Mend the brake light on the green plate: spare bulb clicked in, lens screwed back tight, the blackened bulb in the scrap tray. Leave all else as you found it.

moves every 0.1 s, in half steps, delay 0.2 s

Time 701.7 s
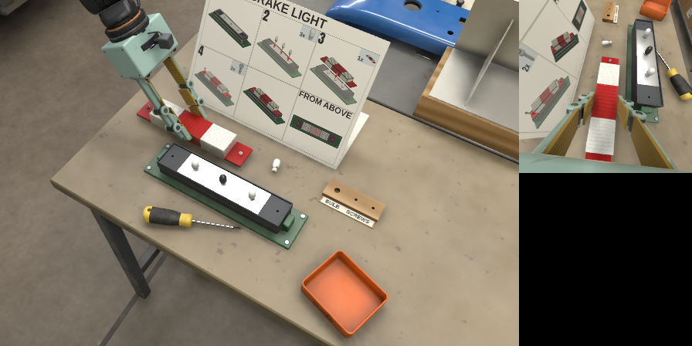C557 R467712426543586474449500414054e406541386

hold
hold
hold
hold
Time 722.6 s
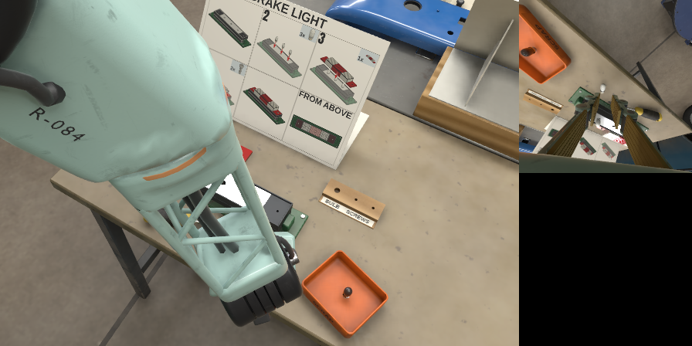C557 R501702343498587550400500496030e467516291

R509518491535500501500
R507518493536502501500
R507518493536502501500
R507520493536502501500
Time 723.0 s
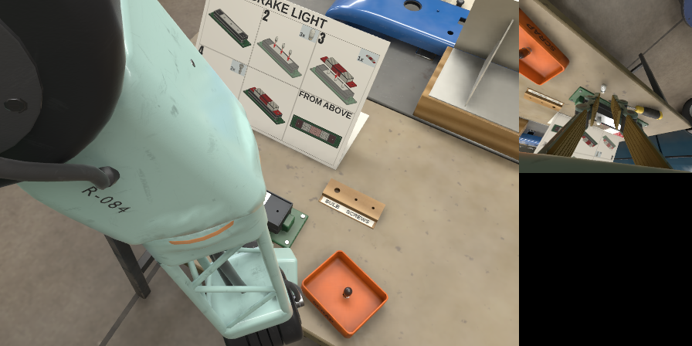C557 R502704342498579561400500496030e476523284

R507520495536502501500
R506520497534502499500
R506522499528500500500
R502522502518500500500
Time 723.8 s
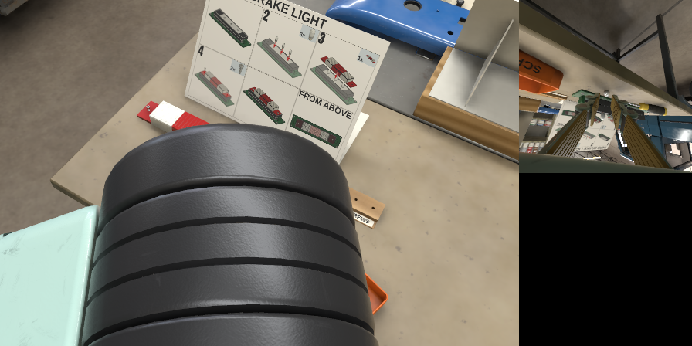C557 R504713341498551586400500498030e499552268

R500502502500500500500
hold
hold
R500500500500500500480
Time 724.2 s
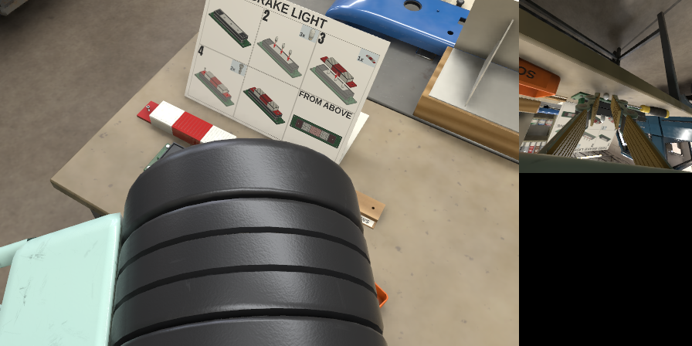C557 R504715342498550587400500498030e500554269

hold
hold
hold
hold
R500500500500500500494
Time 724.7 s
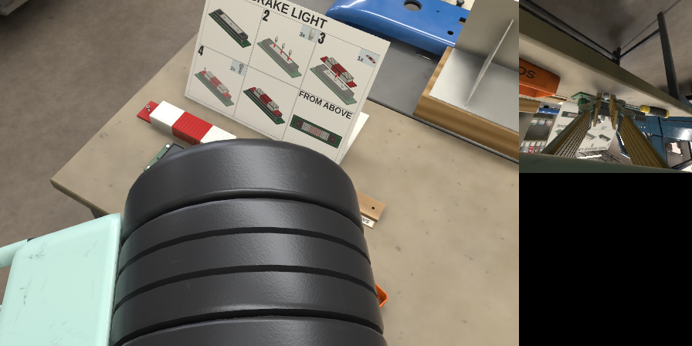C557 R504715342498550587400500498015e500554269

R500500500500500500494
hold
hold
R500472500500500498500
R498444502499496494500
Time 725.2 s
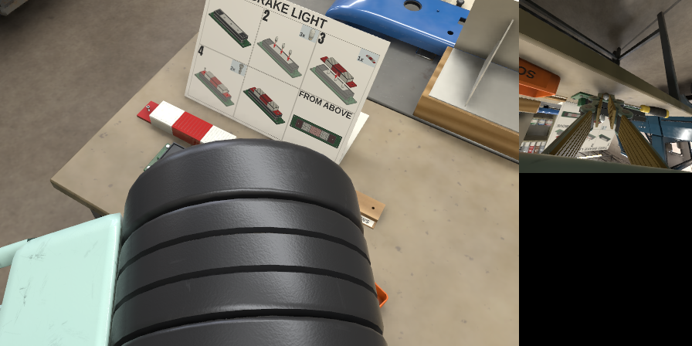C557 R504715342498550587400500498014e500554269

R493438509493488481500
R492452517491480467500
R489464526488470453500
R490470528486464443500
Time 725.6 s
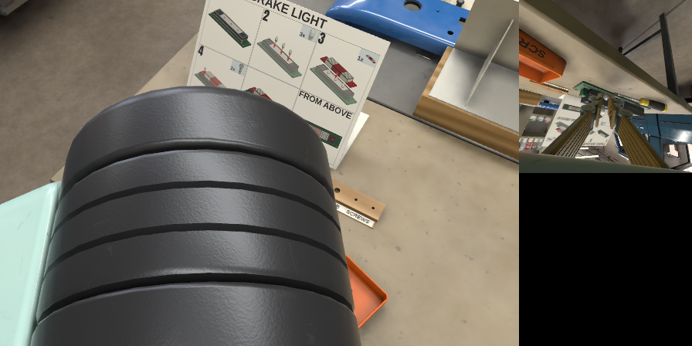C557 R504706343499552586400507495014e494545270

R487476534484460440500
R486478532484460440500
R486480532484460442500
R484482532484458444500
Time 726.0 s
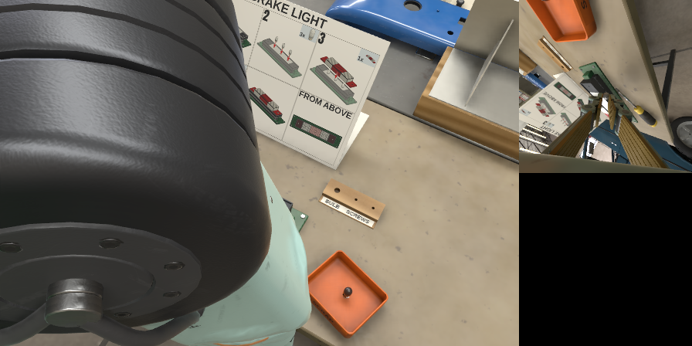C557 R502699349500560580415542469014e484532279

R484482532482454444500
R486482532482454444500
R486484532482454446500
R485486534483452448500
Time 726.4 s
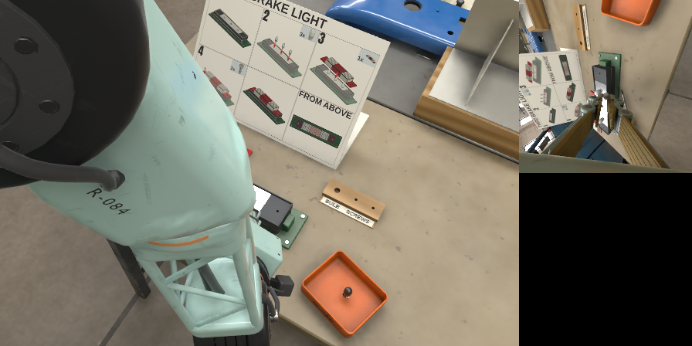C557 R498695356503568573454566441014e474522288

R483486535481450448500
R482488533481450448500
R484488532481448450500
R485490534481446452500
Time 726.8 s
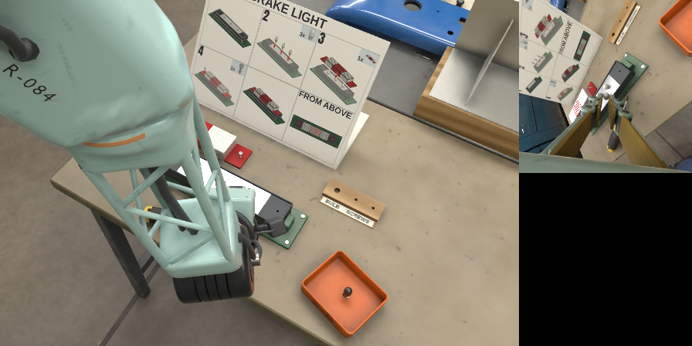C557 R495692363506575566506566425014e463514297

R485490534480446454500
R483492535480446454500
R483494535480444456500
R485496534480444458500
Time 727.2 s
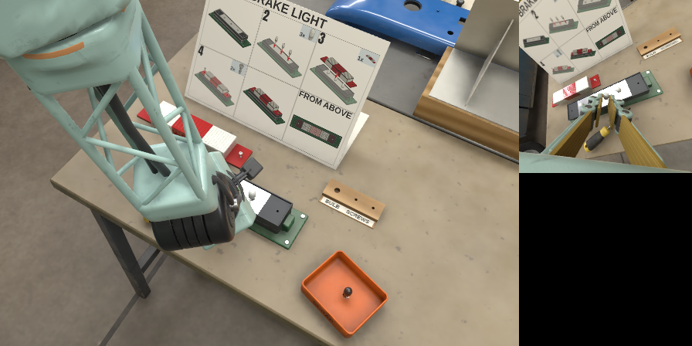C557 R492690370509581559556544430014e453509306

R486500528481450464500
R485502524484458470500
R490502517489470477500
R494500513492478485500
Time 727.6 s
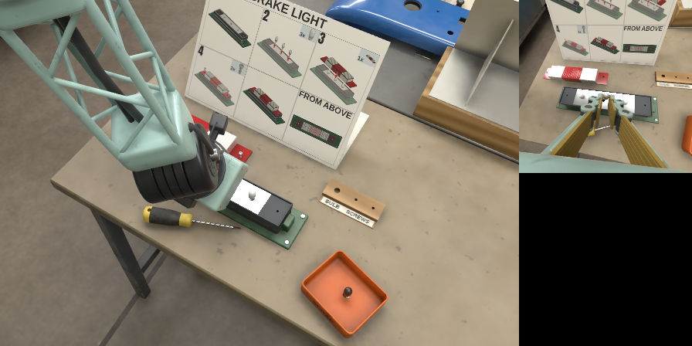C557 R488689377512585551589514456014e445506313

R497500506
hold
R500500500
hold
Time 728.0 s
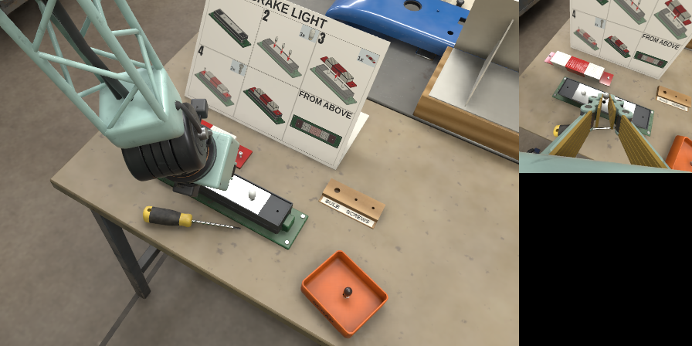C557 R487690380514587548596500471014e442505317

hold
hold
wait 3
R498520498
R497540496
